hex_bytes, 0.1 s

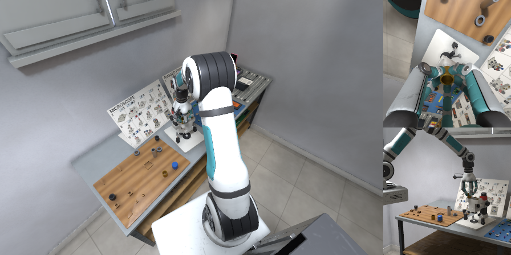R -49 683 661, 1 100 3, -32 -3 95, 24, tips 0 -20 146, 18 -7 146, 12 16 146, -11 16 146, -19 -5 146. Base. Camera 904, 0 75 66, 100 0 0

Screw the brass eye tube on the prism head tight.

8008008007FC801A67F22800800800800800800800800800800800800800800800800800800
